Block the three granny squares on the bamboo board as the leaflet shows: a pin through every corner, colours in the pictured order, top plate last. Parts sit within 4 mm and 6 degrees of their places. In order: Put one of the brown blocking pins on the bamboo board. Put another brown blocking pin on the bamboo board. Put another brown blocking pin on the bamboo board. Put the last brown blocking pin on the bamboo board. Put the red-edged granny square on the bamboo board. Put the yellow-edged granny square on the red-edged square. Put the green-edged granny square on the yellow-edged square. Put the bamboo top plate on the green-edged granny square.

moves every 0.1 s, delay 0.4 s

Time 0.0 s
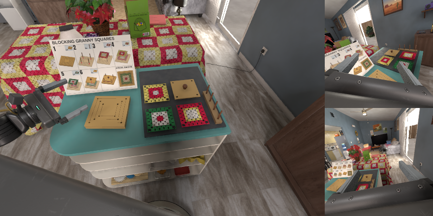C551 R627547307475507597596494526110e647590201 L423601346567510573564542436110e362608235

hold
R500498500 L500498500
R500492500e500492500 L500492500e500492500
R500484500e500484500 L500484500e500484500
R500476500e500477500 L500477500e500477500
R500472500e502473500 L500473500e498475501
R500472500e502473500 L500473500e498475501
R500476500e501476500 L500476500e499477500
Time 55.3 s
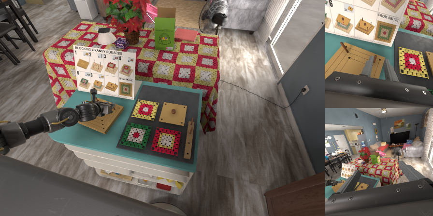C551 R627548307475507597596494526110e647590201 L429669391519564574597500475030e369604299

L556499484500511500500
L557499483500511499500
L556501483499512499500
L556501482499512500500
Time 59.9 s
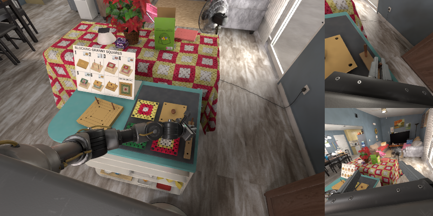C551 R627548307475507597596494526110e647590201 L541681359564564542555500416007e434629312

L459480509500489500500
L448490510500489500500
L443496511500489500500e457498489
L442500511500489500500e458498486
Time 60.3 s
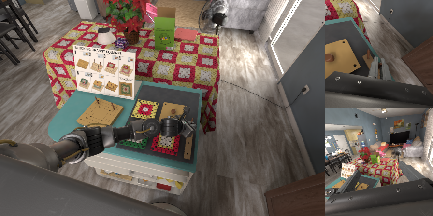C551 R627548307475507597596494526110e647590201 L537672360561564547561500421007e429628313

L442501511500489500500
L443500511500489500500
L444500511500489500500
L443500511500489500500
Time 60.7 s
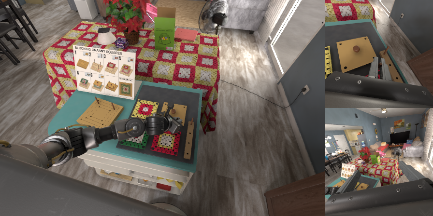C551 R627548307475507597596494526110e647590201 L518669364554564555571500430007e417627311

L442501511500489500500
L442500511501490500500
L443500510501490500500
L442500511500489500500
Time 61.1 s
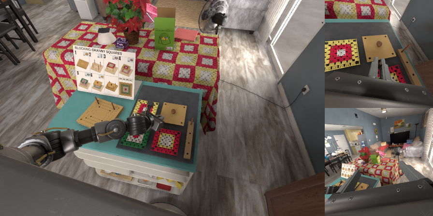C551 R627548307475507597596494526110e647590201 L495669368545564562581500441007e400625306

L444500511500489500500
L443500510500490500500
L443499510500490500500
L442500510500489501500
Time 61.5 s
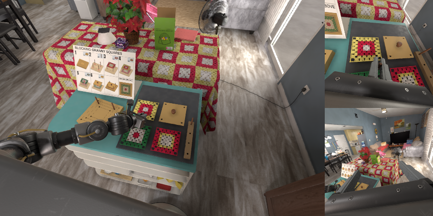C551 R627548307475507597596494526110e647590201 L471669373536564568589500454007e385619301

L443500510500489501500
L443500510500489500500
L442500510500489500500
L442500510500489500500
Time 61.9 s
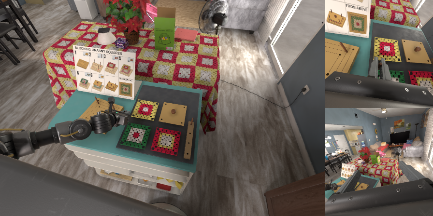C551 R627548307475507597596494526110e647590201 L445669377524564573595500469007e371609296

L443500509500490500500
L442500510500490500500
L442500509500489501500
L443501509500489501500
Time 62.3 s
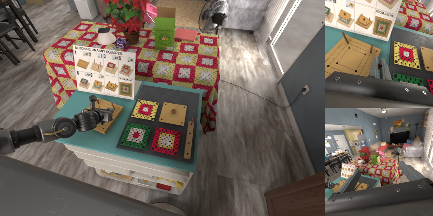C551 R627548307475507597596494526110e647590201 L425669381514564576598500482007e365602293

L444503509500489500500
L452511508500491500500
L462518506500493500500
L478521503500495500500
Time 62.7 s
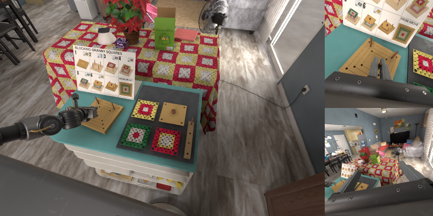C551 R627548307475507597596494526110e647590201 L402669385503564577600500497007e359594291

L490519501
L498511500
hold
hold
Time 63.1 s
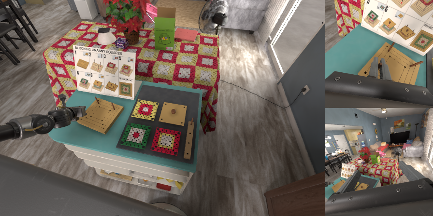C551 R627548307475507597596494526110e647590201 L383675388494564576600500509007e358594290

hold
hold
hold
L501501500
L502502500
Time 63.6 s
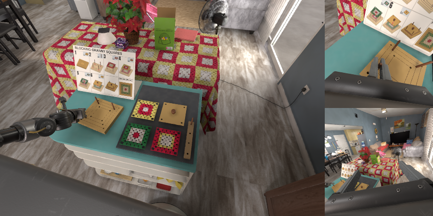C551 R627548307475507597596494526110e647590201 L383678388493564577600500509007e359596290

L503502500
L502503501
L501504501
L501505500
L501505499
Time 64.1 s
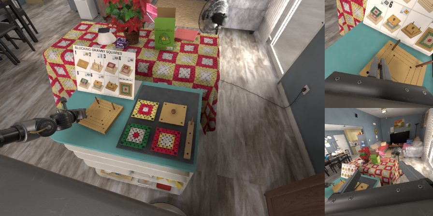C551 R627548307475507597596494526110e647590201 L383679388493564576600500509007e360597290

L500505499
L499505500
L500506500
L500507500
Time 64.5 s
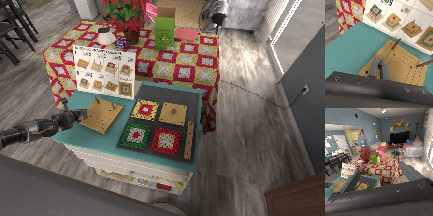C551 R627548307475507597596494526110e647590201 L384681388493564576600500509007e361598290

L500506500
L500505500
L500505500
L500505500
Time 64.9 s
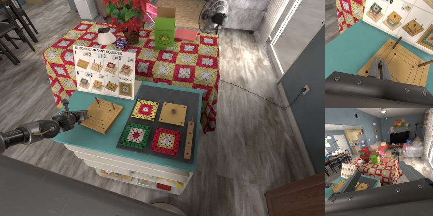C551 R627548307475507597596494526110e647590201 L384683388493564577600500509007e362600290

L500504500
hold
hold
L500502500500501500523
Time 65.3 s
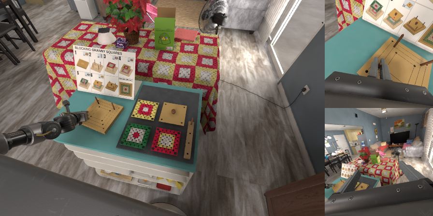C551 R627548307475507597596494526110e647590201 L384685388493564577600500509007e363602290

hold
L500501500500500500500
L500499500
L500497499
L500490494
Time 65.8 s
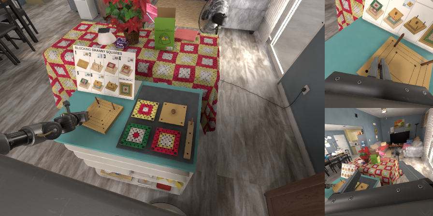C551 R627548307475507597596494526110e647590201 L384686388494564577600500508017e363602290

L501480487
L502468480
L506461475500501500500
L521464478500504500500
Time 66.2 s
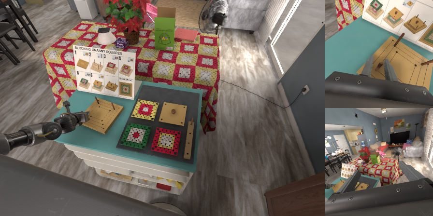C551 R627548307475507597596494526110e647590201 L384685388493564577600500509030e362601290

L537474484500507500500
L550486493500509500500
L556495498500511500500
L559499500500512500500
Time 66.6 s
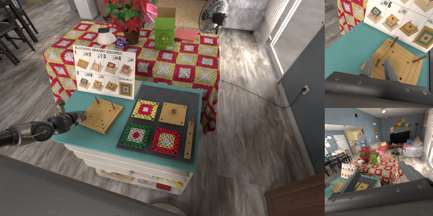C551 R627548307475507597596494526110e647590201 L385672379494564577600500508030e354588287

L558500500500511500500
L559499500500511500500
L559499500500511500500
L559498500500512500500
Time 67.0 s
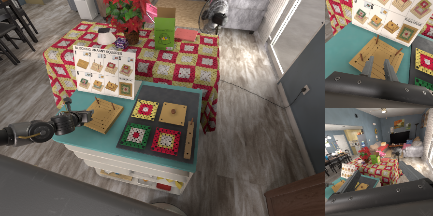C551 R627548307475507597596494526110e647590201 L405667376504564577600500495030e357593288

L558499499499512500500
L558499499500512499500
L558499499500511499500
L559500499500511500500
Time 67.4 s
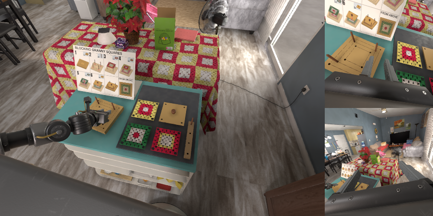C551 R627548307475507597596494525110e647590201 L429667377515564575598501480030e365603292

L558500498500511500500
L558501497500512500500
L557501497499512500500
L558502496499511500500
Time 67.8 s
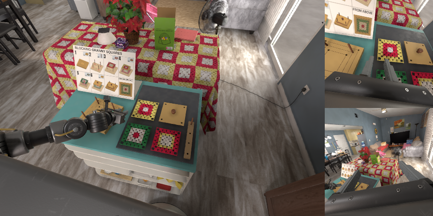C551 R627548307475507597596494525110e647590201 L453666376527564572593500464030e375612298

L557502496500511500500
L558503495500511500500
L557503495500511500500
L558505493500512500500
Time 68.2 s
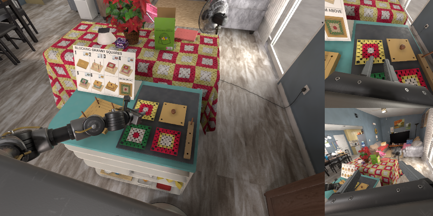C551 R627548307475507597596494525110e647590201 L476667375538564566586500450030e389619305

L556504493500512500500
L557505493499511500500
L556505493499511499500
L552506492500510500500
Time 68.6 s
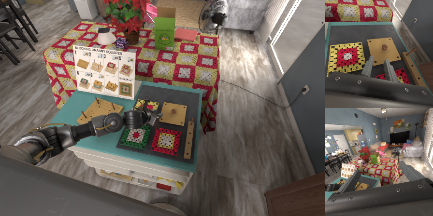C551 R627548307475507597597494525110e647590201 L497668374547564561579501439030e401623309

L546505493500509500500
L537504494500508500500
L527503496500506500500
L514501498
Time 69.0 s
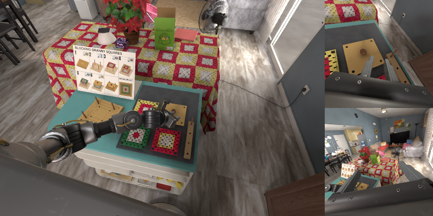C551 R627548307475507597597494525110e647590201 L522670371557564551567500426030e421625316

hold
hold
hold
hold
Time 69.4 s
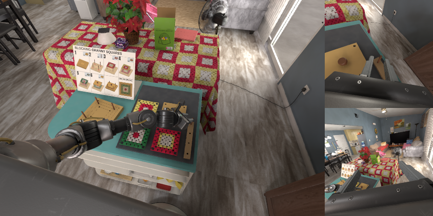C551 R627548307475507597597494525110e647590201 L535672369561564546560501420030e430625318

L504509503
L509518506
L512522508
L512519508
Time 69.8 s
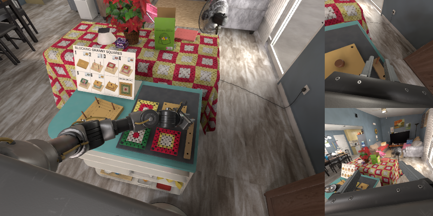C551 R627548307475507597596494526110e647590201 L537672368561565545559501419030e431625318

L510516507
L508512506
L506510506
L506509505
